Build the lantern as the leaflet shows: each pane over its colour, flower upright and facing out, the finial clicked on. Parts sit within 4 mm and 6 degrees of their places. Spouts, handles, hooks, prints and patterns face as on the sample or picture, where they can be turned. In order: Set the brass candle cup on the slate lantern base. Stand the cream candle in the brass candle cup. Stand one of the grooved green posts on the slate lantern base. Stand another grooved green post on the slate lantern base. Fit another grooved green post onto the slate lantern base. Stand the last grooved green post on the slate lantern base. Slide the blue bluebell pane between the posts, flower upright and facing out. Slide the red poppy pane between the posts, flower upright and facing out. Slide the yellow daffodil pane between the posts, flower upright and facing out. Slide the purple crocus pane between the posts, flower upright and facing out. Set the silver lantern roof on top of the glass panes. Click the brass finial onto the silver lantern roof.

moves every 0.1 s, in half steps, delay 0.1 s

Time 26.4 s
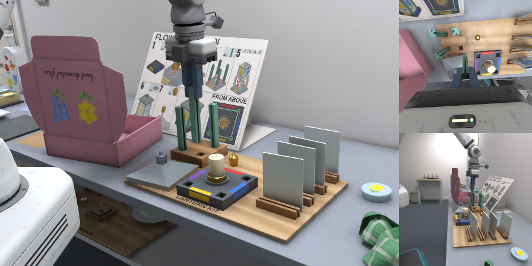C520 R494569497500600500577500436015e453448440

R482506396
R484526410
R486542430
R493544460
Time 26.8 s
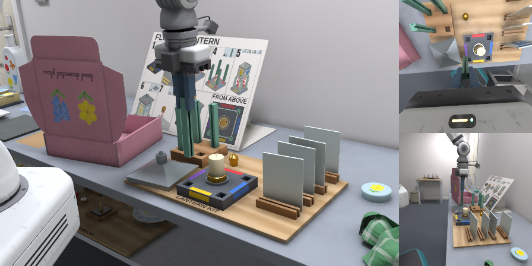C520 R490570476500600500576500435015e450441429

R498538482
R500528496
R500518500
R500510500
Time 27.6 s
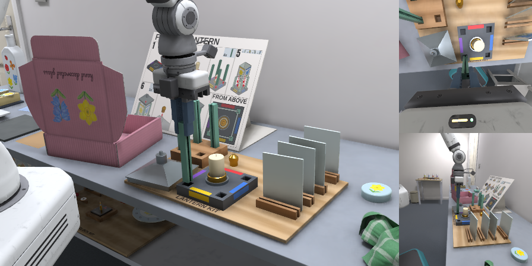C520 R489580470500600499576500435015e454444432

R498508500
R498516502
R500522502
R500524500
R500528500
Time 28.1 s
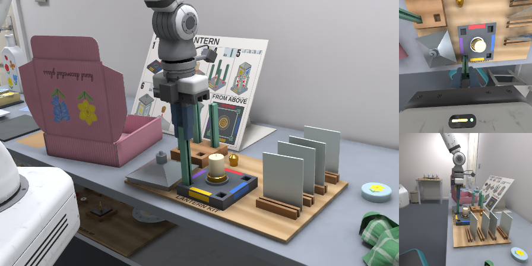C520 R489583471500600499576500435015e455446433

R500534500
R500530500
R500528500
hold
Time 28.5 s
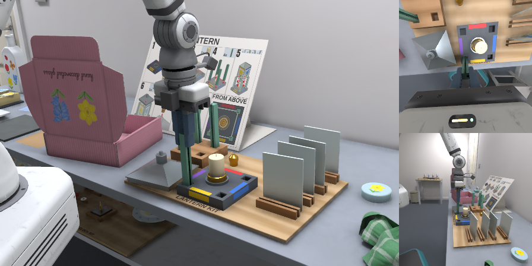C520 R489586471500600500576500435015e457448436

hold
hold
R498516500
R498506500500500500512
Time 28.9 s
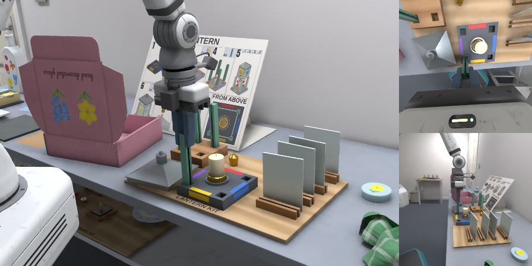C520 R489586471500600500576500435015e457448436

R498504500
hold
hold
R500498500
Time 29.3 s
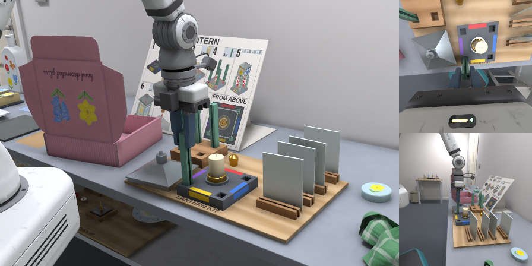C520 R489587471500600500576500435026e457448436

hold
R500496498
R500482500
R500462500500500500505
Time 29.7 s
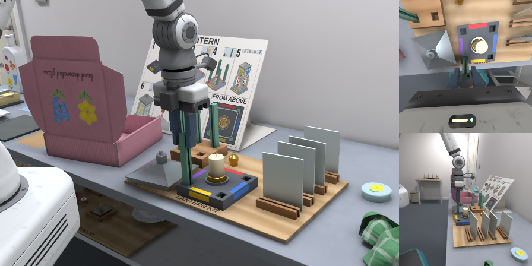C520 R489587471500600500576500435027e457447435

R500436504
R498422514
R495428546
R492448578
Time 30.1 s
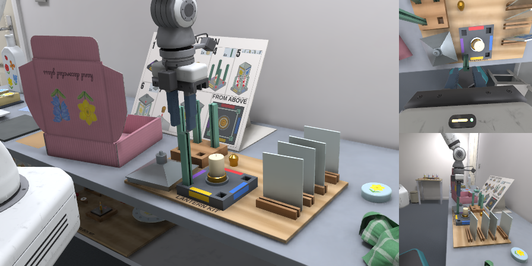C520 R489574472500600500576500435032e451442429

R492468602
R490484608
R491494610
R491504610
